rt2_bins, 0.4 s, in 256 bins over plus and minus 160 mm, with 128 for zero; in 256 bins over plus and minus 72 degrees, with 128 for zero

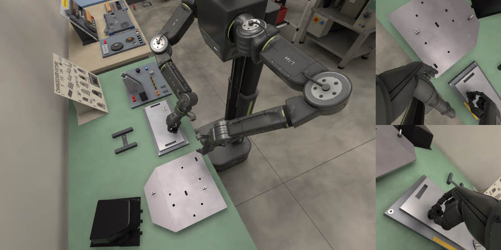R 416 173 936, 0 1 -100, 100 -7 0, 9, tips 4 27 102, 16 58 105, 5 38 53, -8 36 47, -18 35 43. L 352 332 1021, 23 -84 -48, -17 -52 84, 81, tips 13 11 103, 17 -89 104, 3 -90 105, -11 -90 102, -24 -88 86. Base. Camera 469 699 1701, -13 -56 -82, -92 38 -11

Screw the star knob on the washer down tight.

0 128 128 128 128 128 128 222 112 96 148 122 166 152 128 128 128 128 128 128 128 128 128 128 128 128 128 128 128 0 128 128 128 128 128 128 128 128 128 128 128 128 128 128 128 128 128 128
